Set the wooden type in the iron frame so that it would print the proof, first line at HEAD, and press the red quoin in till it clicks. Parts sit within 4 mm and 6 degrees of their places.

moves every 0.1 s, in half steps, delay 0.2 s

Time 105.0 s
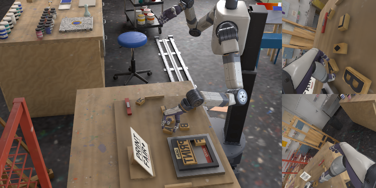C535 R542676723474514405411535530096t515488623i521606624m504606625r487607622l472604602e606730798 L533757543481590462589500455031t514485625i515423626m507456574r490460566l479461560e629739584

L527436471500488500500t501487498i501513498m500500497r500500497l501500497
L544444454500480500500m500500497r500500497
L559462440500474500500m500500497r500500497l500500498e516494495
L565476434500472500500m500500497r500500497l500500498e519498500
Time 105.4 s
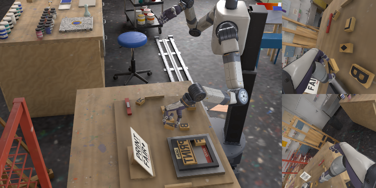C535 R542676723474514405411535530096t515488623i521606624m504606625r487607622l472604602e606730798 L535746540482590461591500458029t515484624i515424625m507456570r490460562l479461556e629736580

L567490430500470500500e519500504
L567498430499468498500m500500497r500499497l500499498
L566502433500468500500
L566504433500468500500m500500497l500499498
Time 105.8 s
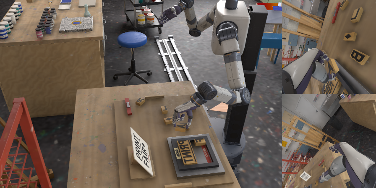C535 R542676723474514405411535530096t515488623i521606624m504606625r487607622l472604602e606730798 L548741527490590459597500476029t515484624i515424625m507456567r490460559l479461554e633735580

L563510435500470500500
L555514440499472498500m500499498r499499499l500499499
L544518454499478498500
L531520467500486500500
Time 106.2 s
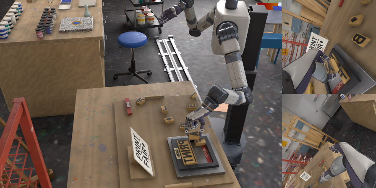C535 R542676723474514405411535530096t515488623i521606624m504606625r487607622l472604602e606730798 L562742514499591458600500498029t515484624i515424625m507456563r491459557l479460552e636735581

L519516481500492500500r500498499l500499500
L507508493
hold
hold
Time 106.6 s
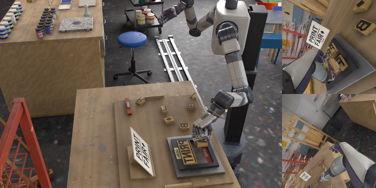C535 R542676723474514405411535530096t515488623i521606624m504606625r487607622l472604602e606730798 L569745507504591458600500509029t515484624i515424625m507455562r490458556l478459551e638736582

hold
L499504498498500501500
L499510498
L500518500
L500520500
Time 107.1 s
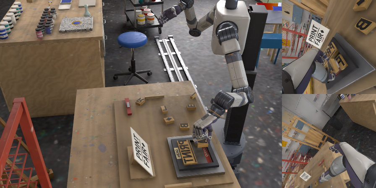C535 R542676723474514405411535530096t515488623i521606624m504606625r487607622l472604602e606730798 L569746506504590458600500509029t515484624i515424625m507455562r490457556l478458551e638736582

L500520500
L498516501499500498500
L498514504500500496500
L498508504500500493500
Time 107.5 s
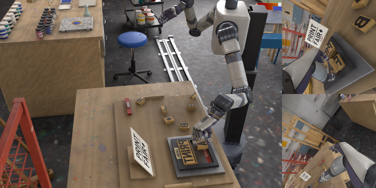C535 R542676723474514405411535530096t515488623i521606624m504606625r487607622l472604602e606730798 L569749506504590457600500510029t515484624i515424625m507455562r490457556l478458551e638737584

L498506504501500490500
L497504502501500490500
hold
hold
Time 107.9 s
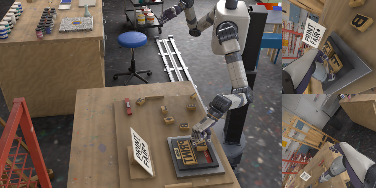C535 R542676723474514405411535530096t515488623i521606624m504606625r487607622l472604602e606730798 L569751507508590457599496509029t515484624i515424625m507455562r490457556l478458551e638737583

hold
L503500501t501494499i501507499
L506500501t501500500i500501500
L508496502t500502500i500498500
L508492502t500504500i500496500
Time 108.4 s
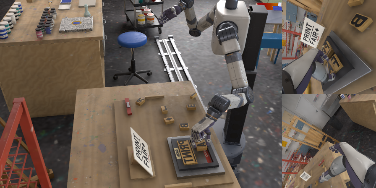C535 R542676723474514405411535530096t515488623i521606624m504606625r487607622l472604602e606730798 L569752507510590458599493510030t514484624i515423625m507455562r490457556l478458551e638736583

L505480504500502500500t500510500i500490500m500501503r500501502l500501501
L504468510500506500500t500511500i500487499m500501506r500504503l501502505
L503458531497518502500t500507500i500491500r500501505l500501503
L508458559494530501500i500497500m500500506r500501503l501501505
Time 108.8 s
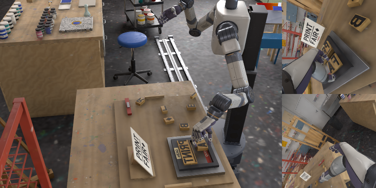C535 R542676723474514405411535530096t515488623i521606624m504606625r487607622l472604602e606730798 L570750508510590458599493509037t514489624i515418626m507455563r490457556l478458551e639736583

L512466584491546501500i500501500m500500506r500499505l501501504e540508527
L514476602490556499500
L514486609488562496500m500500503r500499503l500501502
L512492610487564494500r500500502
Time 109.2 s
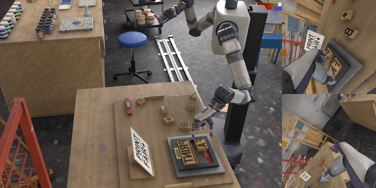C535 R542676723474514405411535530096t515488623i521606624m504606625r487607622l472604602e606730798 L571742517501588453599494490048t514496624i515410625m507456571r490459561l479460557e644736585

L512498610489566490500l500500501
L512500610490566487500
L512500610493564485500r500501501e535486507
L511502609495564484500e526484500
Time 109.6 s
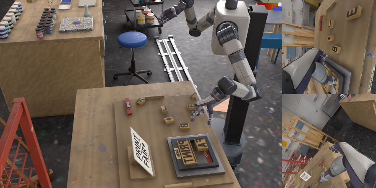C535 R542676723474514405411535530096t515488623i521606624m504606625r487607622l472604602e606730798 L573740539483584449586487451048t514496624i515410625m507456574r490459565l478461559e655736591

L510504607497564483500e520480490
L511504604497564480500e514476482
L510504602502564480500
L509504601504566481500e506458456
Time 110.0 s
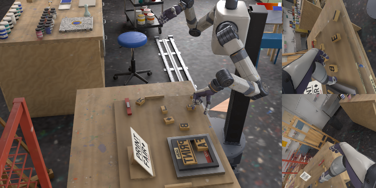C535 R542676723474514405411535530096t515488623i521606624m504606625r487607622l472604602e605730798 L574740561470584455555476420048t514496624i515410625m507456574r490460566l478461559e661732592

L509506598507566481500e506448445
L508508596511566484500e489456445
L508510596514568484500
L506512593518568487500
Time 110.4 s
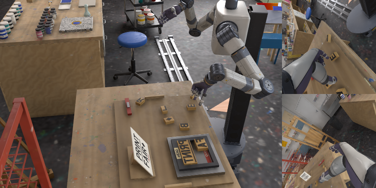C535 R542676723474514405411535530096t515488623i521606624m504606625r487607622l472604602e606730798 L576741582465589470512473404048t514496624i515410625m507456574r490460566l478461559e663725584

L506514588521566489500
L505518584524564492500e455468450
L504520575523556495500e460468454
L505524565521546496500
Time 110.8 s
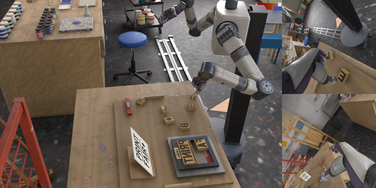C535 R542676723474514405411535530096t515488623i521606624m504606625r487607622l472604602e605730798 L577743602465594497465484407048t514496624i515410625m507456574r490460566l478461559e656721575

L502526548518532498500
L501524532512520500500
L501516516
hold
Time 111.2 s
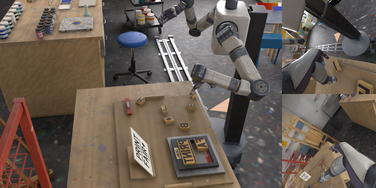C535 R542676723474514405411535530096t515488623i521606624m504606625r487607622l472604602e605730798 L578748616471593521437498422048t514496624i515410625m507456574r490460566l478461559e649717569

hold
hold
L498510501t500495500i500506500
L498520501
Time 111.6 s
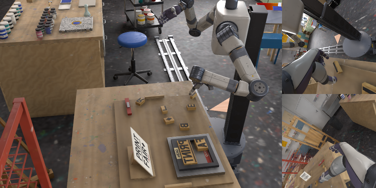C535 R542676723474514405411535530096t515488623i521606624m504606625r487607622l472604602e605730798 L578750618471593524434499425048t514496624i515410625m507456574r490460566l478461559e648718569

L498526501t500495500i500506500
L497526499500502500500t500496500i500506500
L497524499t500496500i500505500
L499522498t500496500i500505500
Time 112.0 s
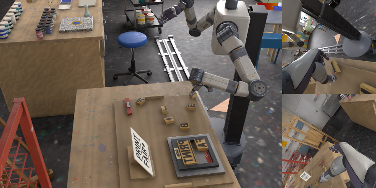C535 R542676723474514405411535530096t515488623i521606624m504606625r487607622l472604602e605730798 L578753618471593524434499425039t514491624i515417625m507456574r490460566l478461559e648718570

Lt500497500i500505500
Lt500496500i500505500
L500500500i500505500
Lt501498500i501502500
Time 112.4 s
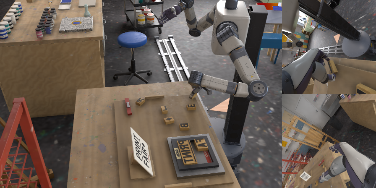C535 R542676723474514405411535530096t515488623i521606624m504606625r487607622l472604602e605730798 L577757618472593525433499426032t514487624i515423625m507456574r490460566l478461559e649719570

Lt501493499i501506499m500500498r500500498l501500499
L500490500t501489499i501510499m500500497r500500497l501500497
L500474500t501489499i501511498m500500497r500500497
L500454488500494500500t501488499i501512498m500500497r500500497l501500497
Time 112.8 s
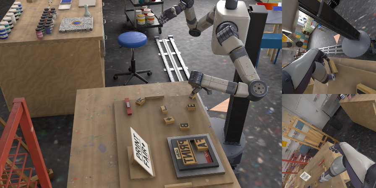C535 R542676723474514405411535530096t515488623i521606624m504606625r487607622l472604602e605730798 L577757618472593525433499425030t515486624i515425625m507456573r490460565l479461559e649719570

L499434472500486500500t501487499i501512498m500500497r500500497
L497430446500472500500m500500497r500500497l500500498
L496440418500456500500m500500497r500500497l500500498
L495458397500442500500
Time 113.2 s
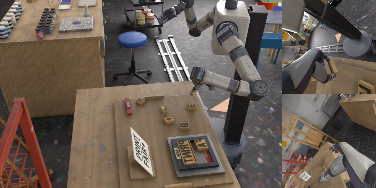C535 R542676723474514405411535530096t515488623i521606624m504606625r487607622l472604602e605730798 L577746614470593523438499421030t515485624i515425625m507456569r490460561l479461555e649718569

L494472388500434500500m500500497r500499497l500499498
L492482389500434500500
L491488388500432500500m500500497l500499498
L491494388499432498500m500499498r499499499l500499499
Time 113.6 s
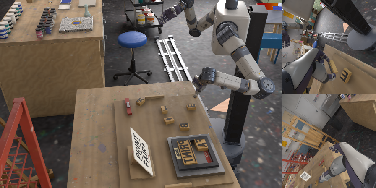C535 R542676723474514405411535530096t515488623i521606624m504606625r487607622l472604602e605730798 L576738594463593510473500404030t515485625i515425625m507456565r491460558l479460553e658718574

L491498388497432499500e521500515
L491498390498432501500
L489500391498432501500r500498499l500499499
L488502390498430501500
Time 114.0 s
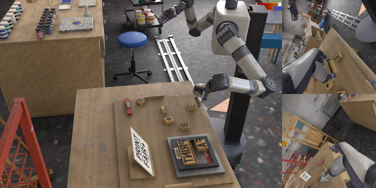C535 R542676723474514405411535530096t515488623i521606624m504606625r487607622l472604602e606730798 L575737571463593492520500402030t515485625i515425625m507455563r490459557l478459552e662719578

L488504390498430501500
L488504390498432501500
L488506390498432501500
L485508389499430498500
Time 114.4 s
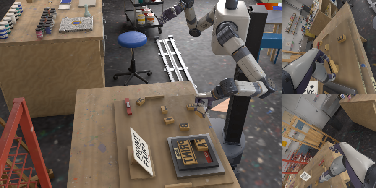C535 R542676723474514405411535530096t515488623i521606624m504606625r487607622l472604602e606730798 L573737548470593476562500422030t515485625i515425625m507455563r490457556l478458551e663720579

L485510389499430498500
L485510389497430499500
L485514389498432501500
L485516394498436501500
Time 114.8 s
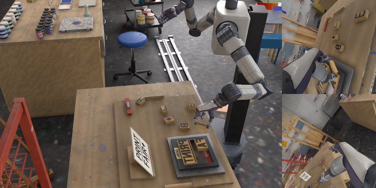C535 R542676723474514405411535530096t515488623i521606624m504606625r487607622l472604602e606730798 L572739526485593466591499459030t515485625i515425625m507455563r490457556l478458551e659720577

L487522404497444499500
L490524424497456499500
L492524446497472499500
L494520468497486499500
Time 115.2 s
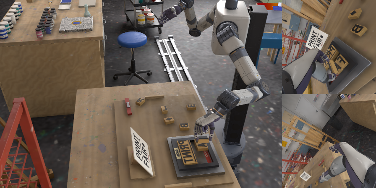C535 R542676723474514405411535530096t515488623i521606624m504606625r487607622l472604602e606730798 L570742505500593463600499499030t515485625i515425625m507455563r490457556l478458551e652720573

hold
Lt500488498
hold
hold
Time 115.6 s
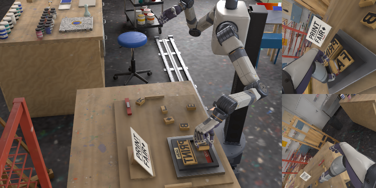C535 R542676723474514405411535530096t515488623i521606624m504606625r487607622l472604602e606730798 L570745500504593463600499509030t515485625i515425625m507455563r490457556l478458551e649720571

L500506500
L500512500
L500518500
L500518500
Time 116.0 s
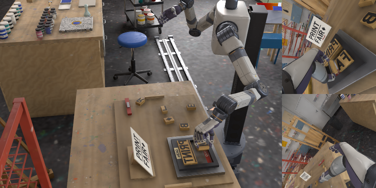C535 R542676723474514405411535530096t515488623i521606624m504606625r487607622l472604602e606730798 L570746500504592462600499509030t514485624i515425625m507455563r490457556l478458551e649720571

L500520500
L500518500
L499514503501500497500
L498510504500500493500
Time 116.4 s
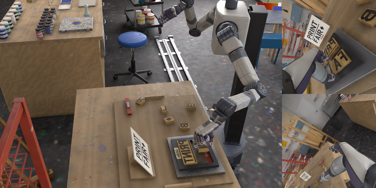C535 R542676723474514405411535530096t515488623i521606624m504606625r487607622l472604602e606730798 L570750500504592462600499509030t514485624i515425625m507455563r490457556l478458551e649722572

L498506504502500492500
L497504502500500493500
hold
hold
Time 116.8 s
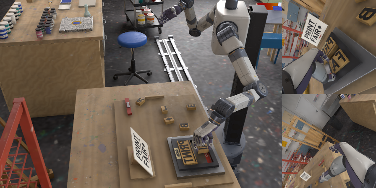C535 R542676723474514405411535530096t515488623i521606624m504606625r487607622l472604602e606730798 L569751500508593463599495509030t514485624i515425625m507455563r490457556l478458551e648721572

hold
L503500501t500494499i501506499
L507500500t501500500i500501500
L508496502t500502500i500498500
L508490502t500504500i500496500
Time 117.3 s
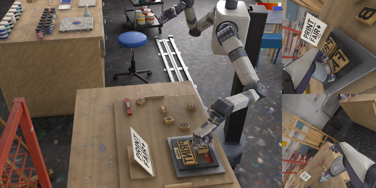C535 R542676723474514405411535530096t515488623i521606624m504606625r487607622l472604602e606730798 L570752500509592462599494509031t514486624i515425625m507455563r490457556l478458551e648721571

L502478503t500510500i500489500m500501503r500501502l500501501
L495464510501498502500i501486500m500501506r500503503l501503503
L477452531500494504500t501506500i501490500m500500506r500501505l500501504
L461452558503488508500i501497500m500500506r500501503l500501503
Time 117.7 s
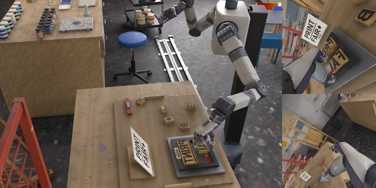C535 R542676723474514405411535530096t515488623i521606624m504606625r487607622l472604602e606730798 L571749501509592463599494509042t514492624i514416625m507456565r490458557l478459551e649721572

L444462580503486512500i500501500m500500505r500499505l501501505
L435476592504482514500r500501505
L433486596506482513500m500500502l501500504
L433490596507480512500r500500502
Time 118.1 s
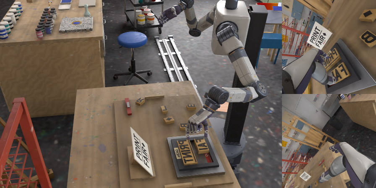C535 R542676723474514405411535530096t515488623i521606624m504606625r487607622l472604602e606730798 L562740513506593464599500517048t515496624i515410625m507456573r490459562l479461557e648722572

L433494596507480512500r500500501
L431496597507480512500
L431498597507480512500
L430500596509478511500
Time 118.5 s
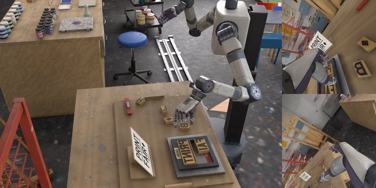C535 R542676723474514405411535530096t515488623i521606624m504606625r487607622l472604602e606730798 L548739532502595469595508530048t515496624i515410625m507456574r490459566l479461560e642727574

L431502597511478510500
L430502596511478510500
L432504595513478509500e420514508
L431504597511478507500
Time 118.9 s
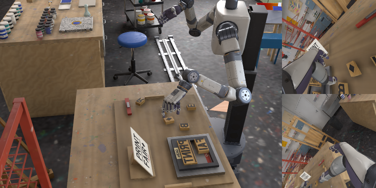C535 R542676723474514405411535530096t515488623i521606624m504606625r487607622l472604602e606730798 L534739552500597475589512545048t515496624i515410625m507456574r490460566l479461560e631732576

L433506596513478506500
L430508596515478505500
L430512596515476502500
L430512596514476500500
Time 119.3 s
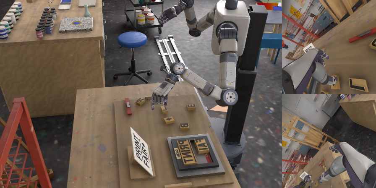C535 R542676723474514405411535530096t515488623i521606624m504606625r487607622l472604602e605730798 L520740571498598482580512559048t515496624i515410625m507456574r490460566l479461560e614735578

L432514595514478500500
L433518593514478500500
L437524589514480500500
L443528578512482500500
